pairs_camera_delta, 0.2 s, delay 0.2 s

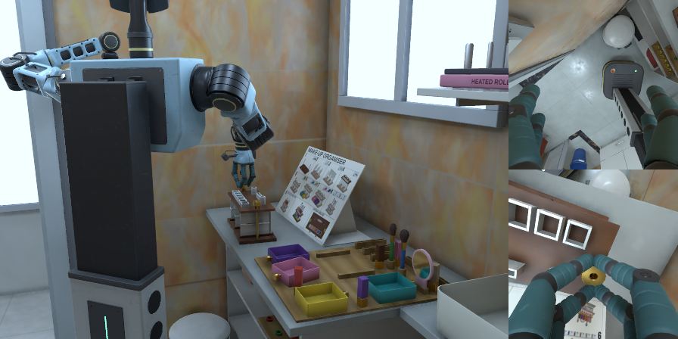R -40 54 1704, 1 98 22, -54 -18 82, 0, tips 19 -6 131, 19 8 131, -19 5 130, -19 -3 130. L -496 -221 1578, 1 98 21, 93 7 -35, 112, tips 19 66 131, 19 -66 131, -19 -66 131, -19 66 131. Base. Camera 568, -1 -98 -21

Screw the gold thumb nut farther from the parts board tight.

R: position x=-1 y=+0 z=+0 rotation rx=-0.7 ry=-50.3 rz=-11.2 grip=+15 thumb thumb_x=-1 thumb_y=-10 thumb_z=+0 index index_x=+0 index_y=+8 index_z=+1 middle middle_x=+0 middle_y=+14 middle_z=+1 ring ring_x=+0 ring_y=-14 ring_z=+1 | L: position x=+0 y=+0 z=+0 rotation rx=+0.1 ry=+0.0 rz=+0.0 | base forward=+0 left=+0 turn_left=+0.0
